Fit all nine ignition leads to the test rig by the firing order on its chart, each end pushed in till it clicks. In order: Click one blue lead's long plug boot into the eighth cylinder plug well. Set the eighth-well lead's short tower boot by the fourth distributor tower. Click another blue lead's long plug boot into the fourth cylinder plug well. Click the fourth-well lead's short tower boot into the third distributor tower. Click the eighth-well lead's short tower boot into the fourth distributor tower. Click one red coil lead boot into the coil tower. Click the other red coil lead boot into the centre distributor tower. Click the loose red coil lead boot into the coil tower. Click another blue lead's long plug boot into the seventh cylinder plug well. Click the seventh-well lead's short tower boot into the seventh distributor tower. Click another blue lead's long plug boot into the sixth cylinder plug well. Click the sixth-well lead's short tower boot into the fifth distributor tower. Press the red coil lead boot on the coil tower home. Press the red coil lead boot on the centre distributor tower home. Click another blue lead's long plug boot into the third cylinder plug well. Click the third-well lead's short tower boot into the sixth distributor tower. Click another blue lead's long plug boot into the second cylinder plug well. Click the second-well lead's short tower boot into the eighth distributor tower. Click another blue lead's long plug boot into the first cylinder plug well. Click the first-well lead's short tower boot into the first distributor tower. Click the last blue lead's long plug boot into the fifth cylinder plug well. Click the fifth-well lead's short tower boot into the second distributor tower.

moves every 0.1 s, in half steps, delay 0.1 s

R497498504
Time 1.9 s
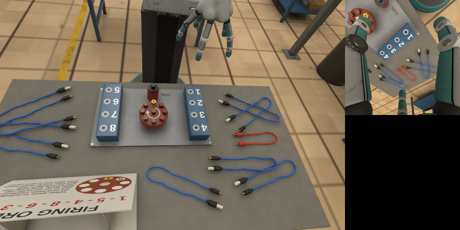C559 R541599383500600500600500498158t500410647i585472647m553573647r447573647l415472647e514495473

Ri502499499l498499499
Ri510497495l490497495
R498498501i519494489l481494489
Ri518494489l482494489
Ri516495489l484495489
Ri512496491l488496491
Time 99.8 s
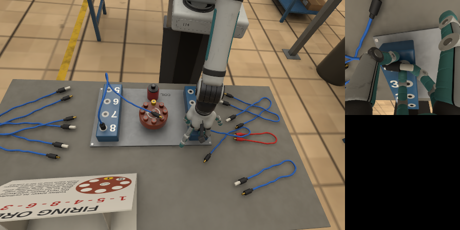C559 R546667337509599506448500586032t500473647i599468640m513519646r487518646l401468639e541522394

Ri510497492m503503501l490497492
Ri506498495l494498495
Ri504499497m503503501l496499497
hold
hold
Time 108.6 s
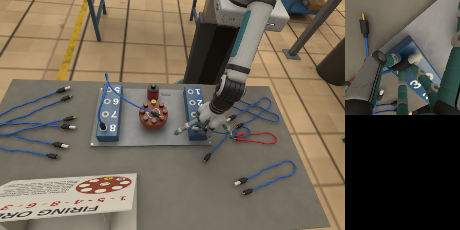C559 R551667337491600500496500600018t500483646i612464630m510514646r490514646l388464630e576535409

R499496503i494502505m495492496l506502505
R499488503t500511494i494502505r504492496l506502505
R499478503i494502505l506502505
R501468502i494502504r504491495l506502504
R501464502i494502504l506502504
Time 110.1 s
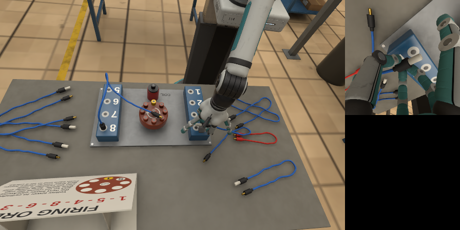C559 R554660337504600508495492600017t500483646i590471645m509514646r491514646l406470644e574536409

R519494502510492457500
R519494502505492455500
R519496502500492455500
R517498503497490457500
R518500505493490459500
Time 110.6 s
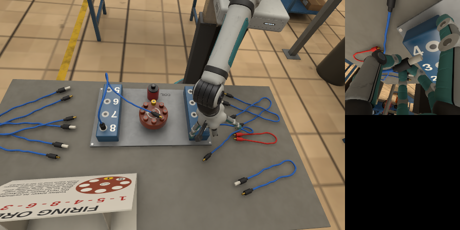C559 R561659337542589516483491598017t500483646i589471645m509514646r491514646l406470644e565547406

R518504505492492461500m497492496r504490495
R528510506495496476500
R537518508
R534522510499500498500
R520524508
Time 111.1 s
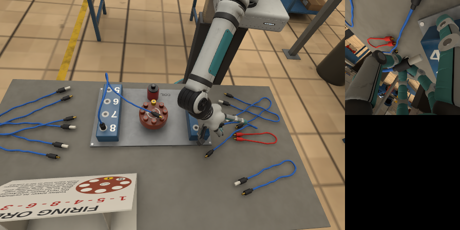C559 R569662338560579514477500597017t500483646i589471645m509514646r491514646l406470644e563552405

R509524505
R503522501
R501514502
hold
Rm498491496
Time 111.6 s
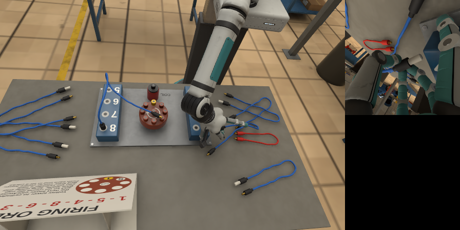C559 R570667339560579514477500597017t500483646i589471645m509514646r491514646l406470644e564554404

hold
R499498503
R496500500
R492500497
R490500498
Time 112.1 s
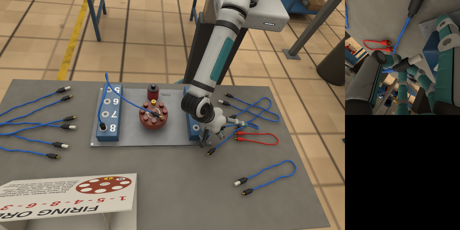C559 R570667339560579514477500597017t500483646i587472646m510513646r491514646l406470644e563555404

R491500500
R494496501r503490494
R494490501
R491488500
R491488500
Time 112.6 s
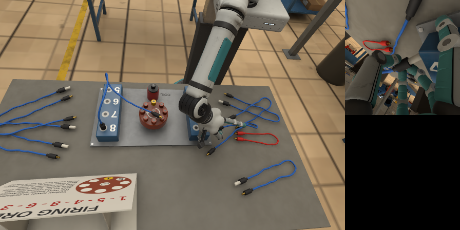C559 R568667338560579514477500597017t500483646i589472646m509513646r491513645l406470644e562555404

R488488499
R488488499
R491492500
Rr502492496
hold
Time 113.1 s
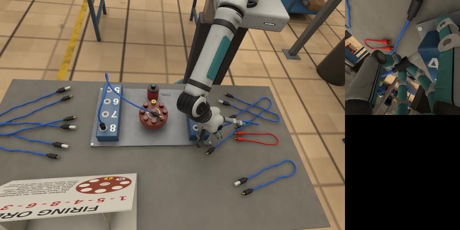C559 R567665338560578515477500597017t500482646i589472645m509513646r491512645l406470644e562555404

hold
R490492498499502503500
R487488495498502505500
R488488497496500511500m499490495
R493492499496500515500
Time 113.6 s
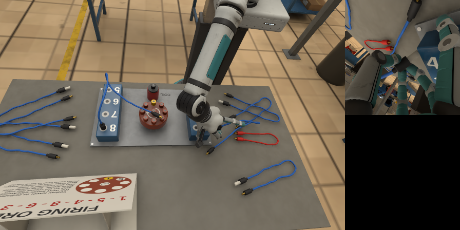C559 R566664337559580514477500597017t500483646i589472645m509513646r490512645l406470644e562553405

R496494500496500511500
hold
R496496502499500503500
hold
hold
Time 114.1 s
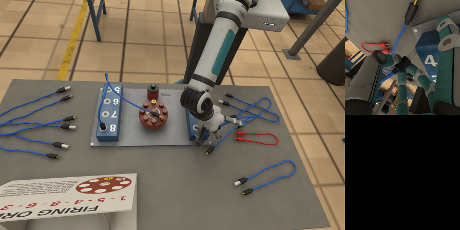C559 R565663337553584512477500597016t500483646i589472645m509513646r490512645l406470644e564550405

Rm500491495r503493497
hold
hold
R495498504500500500500
R494496505
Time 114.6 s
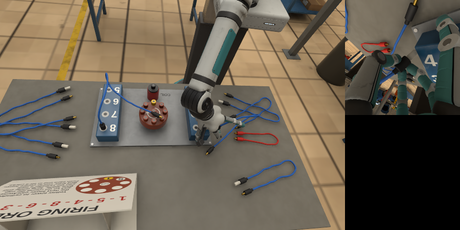C559 R565663337553584512477500597016t500483646i589472645m509513645r490512645l406470644e563550405

R493496504497500508500
R493494504496500515500
R496494502495500518500
R498494501495500518500
R498496501497500512500t499512493m498494497
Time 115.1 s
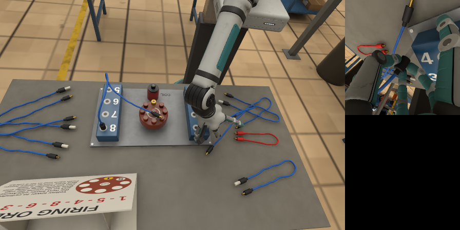C559 R564663337546588510477501597016t500483646i589472645m511511645r491512645l406470644e565546406

R496496502
hold
hold
Rt499511494m497495498
hold
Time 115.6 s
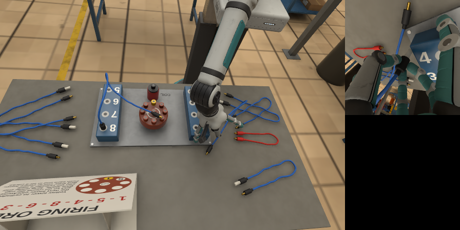C559 R563662337541591509477500597016t500484646i589472645m511511645r491513646l406470644e567544407

hold
hold
R506488504501504497500
R511476504503512496500m496495497
R504462503505526491500
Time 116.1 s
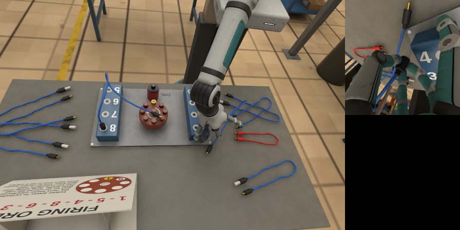C559 R564661337543590509480500598016t500484646i589472645m511511645r490513646l406470644e567542408

R493454504505536484500r504491495
R470466508508542480500
R453484509510546480500
R443496510509546478500
R439500512507544479500
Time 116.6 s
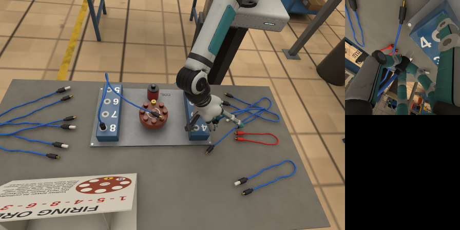C559 R558653338557582496516493598016t500484646i589472645m510512645r489513646l406470644e558540413

R442504513506542479500
R452510512505538482500t499511494m496496497r505491494
R472516507504522489500
R488518503
R498512501
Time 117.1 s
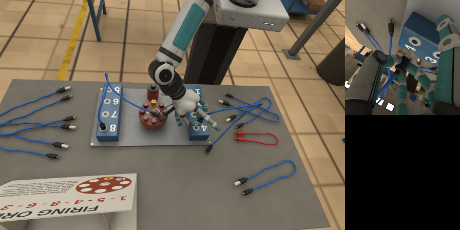C559 R545656340565574481544484589016t500484645i589472645m509512645r489513646l406470644e549545416

hold
R502498504
Rt499510495r506491495
hold
hold
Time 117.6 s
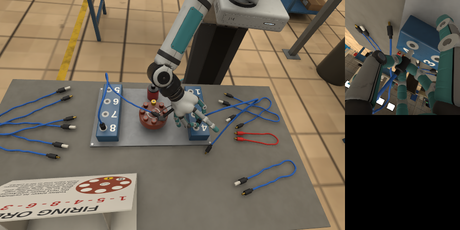C559 R545657340565574481543484589016t500484646i589472645m509512645r489513646l406470644e549545416

R503498501t499510495m496496498r507491494
hold
R504498503
hold
hold
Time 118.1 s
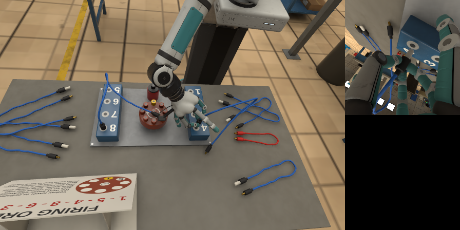C559 R546658340565574481543484589016t500484646i589472645m510513646r490514646l406470644e549545415

hold
hold
hold
hold
R496504502489500501500t499510494r507490493
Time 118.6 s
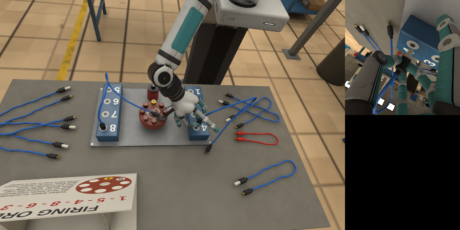C559 R546658340565574481543484589016t500484646i589472645m510513646r490514646l406470644e549545415

R495510503481500503500
R495508504486500503500
R499506503t499509495m495496497
R500506500
R501506502
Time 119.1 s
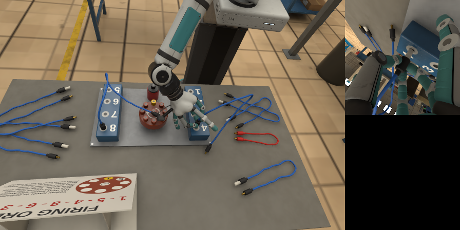C559 R545660340564572475543493590016t500484646i589472645m509513646r490513646l406470644e548545416

R501506502
R502506504
R502506504
Rt499509495m497496498r509490493
Rt499509495
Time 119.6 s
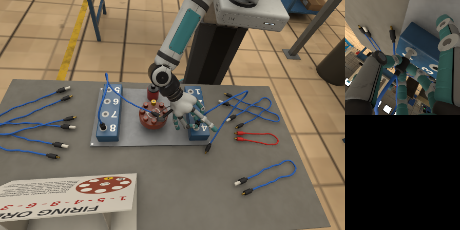C559 R545661340564572474543493590016t500485645i589472645m508513645r489513646l406470644e548546416

Rt499509495
Rt499509495r510490492
Rt499509495
Rt498508496
Rt498508496
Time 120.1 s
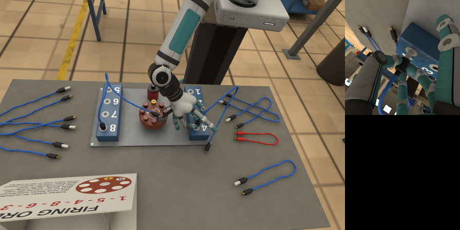C559 R545661340564572474543493590016t500485645i589472645m508513645r490514646l406470644e548546416

Rt498508495
Rt498509495
Rt498508495
R502502504t498508496
R502496504t498508496r510490492
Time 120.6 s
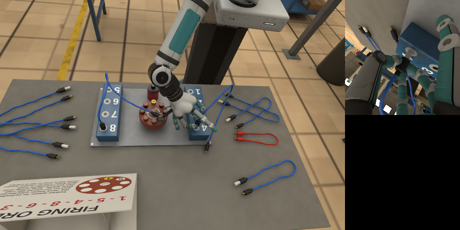C559 R545661340564572475543493590016t500485645i589472645m509513645r490513646l406470644e548546416

R504488503t498508496
R508488503t498509496
R511492504t498509496
R509498505t498509495
R507502505t498509495
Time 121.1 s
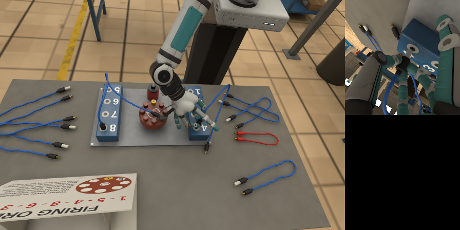C559 R546660340564573475543493590016t500484646i589472645m510513646r492514645l406470644e549544417

R503502505t498509495
R499500503t499509495r507489492
R496500502t499509495
R496500502t499509495
R497498499t499509495r507489493
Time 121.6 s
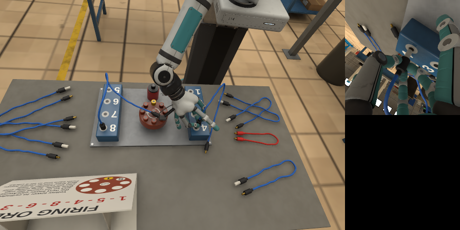C559 R546660341564572475543493590016t500485646i589472645m510513646r492514645l406470644e549544416

R501498497t499509495
R504500498t499509495
R504500500t499509495
R505500502t499509495
Rt499509495m495497498
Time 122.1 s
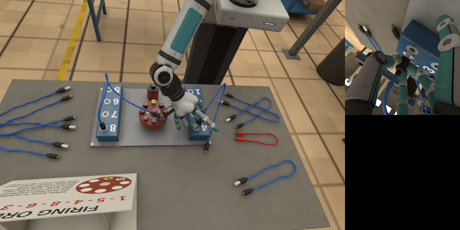C559 R546660340564572475543493590016t500484646i589472645m510513646r491514645l406470644e549545416

R504502505t499509495
Rt499509495
R501502506t499509495
Rt499509495
R500504504t499509495r507488492
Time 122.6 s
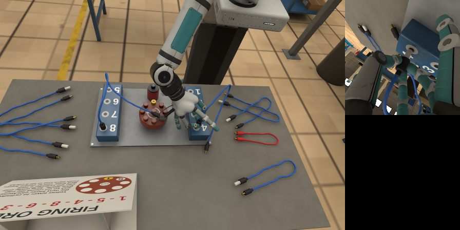C559 R546660340564572474543493590016t500485645i589472645m509513646r491514645l406470644e549544416

R499504503t499509495
R501506502t499508495
R504506500t499509496
R505506502t499509496r508489493
Rt499509495r508490493
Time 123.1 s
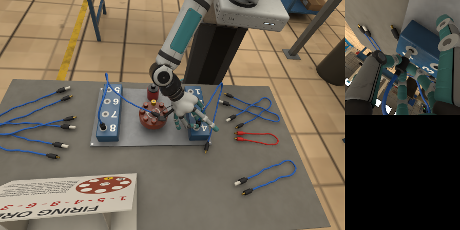C559 R546661340564572474543493590015t500484646i589472645m508513646r490513645l406470644e549545416

Rt499509495
Rt499509495m497497498
Rt499509495
Rt499509495
R504504503t499509495
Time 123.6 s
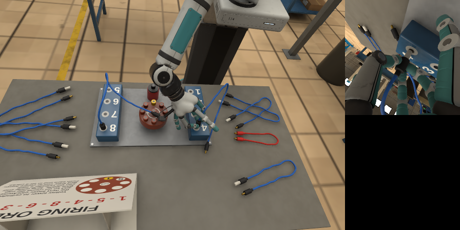C559 R546661340564572474543493590015t500484645i589472645m508513645r490513645l406470644e549545416

R504496503t498509496
R504490503t498509496
R500490504t498509495
R496492506t498509495
R495498507t498509495
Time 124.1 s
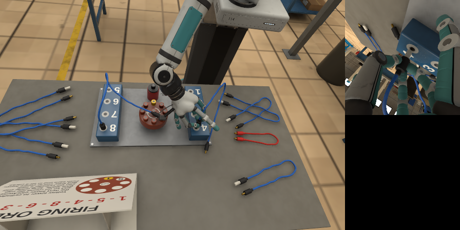C559 R546659341564573475543493590016t500484646i589472645m509513646r491513645l406470644e549544417

R495502504t498509495
R498502501t498509495
R499500498t498509495
R502498499t498509495
R504498500t498509495
